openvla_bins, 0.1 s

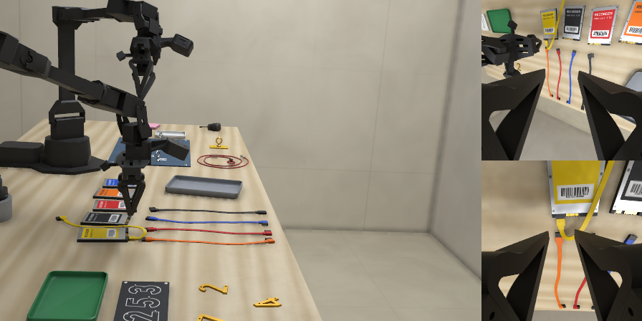R -219 95 1252, -3 97 23, -17 -23 96, 28. L -225 -154 1411, -1 97 -25, -6 25 97, 37. Camera 468, 6 -97 -23

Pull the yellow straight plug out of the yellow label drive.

128 132 129 128 128 128 110 124 123 114 114 127 126 141
